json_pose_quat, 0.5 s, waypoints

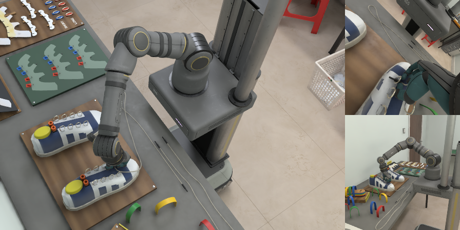R 458 137 877, 37 -7 -93, -93 3 -37, 5, tips 14 27 90, 15 52 92, 5 36 61. Base. Camera 720 670 2103, -37 -41 -83, -82 56 9
{"arm": {"position": [0.458, 0.137, 0.877], "rotation": [0.110, -0.678, 0.710, -0.155], "gripper": 0.005, "thumb": [0.014, 0.027, 0.090], "index": [0.015, 0.052, 0.092], "middle": [0.005, 0.036, 0.061]}, "base": [0.000, 0.000, 0.000]}

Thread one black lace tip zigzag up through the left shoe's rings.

{"arm": {"position": [0.446, 0.125, 0.901], "rotation": [0.284, -0.706, 0.648, 0.024], "middle": [0.005, 0.036, 0.062]}}
